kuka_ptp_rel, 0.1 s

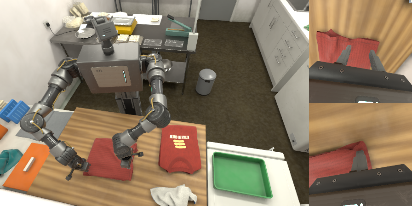R joints 82 23 -121 78 -56 -1 -21, 550 -238 21, 0 -1 -100, -20 -98 0, 0. L joints 91 5 -116 80 -65 5 64, 547 76 117, 0 0 -100, 98 -20 0, 52. Torso joints 899. Base. Camera 864 252 1143, -61 0 -79, 4 100 -3

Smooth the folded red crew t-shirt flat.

; hold
